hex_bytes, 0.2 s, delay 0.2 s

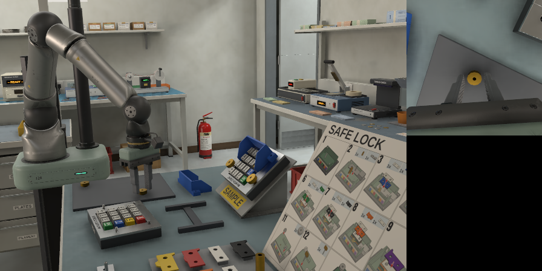R -187 398 1158, 0 100 0, -67 0 -74, 35. Base. Camera 428, -1 21 98, 100 3 0

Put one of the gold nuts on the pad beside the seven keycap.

800800800800800800E3E800800800
